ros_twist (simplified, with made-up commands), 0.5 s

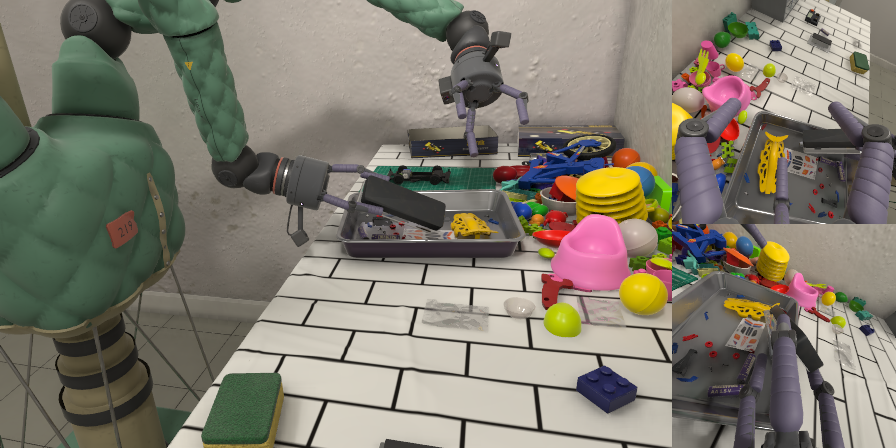R 554 117 98, 95 15 -28, 31 -58 75, 56. L 724 178 195, 17 -80 -57, -64 -53 55, 102. Camera 720 -664 399, -27 88 -39, 96 26 -7

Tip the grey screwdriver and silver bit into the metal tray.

right_twist: {linear: {x: 0.009, y: -0.008, z: 0.022}, angular: {x: 0.74, y: 0.22, z: -0.36}}
right_gripper: {position: 0.016}
left_twist: {linear: {x: 0.000, y: 0.000, z: 0.000}, angular: {x: 0.00, y: 0.00, z: 0.00}}
left_gripper: {position: 0.102}
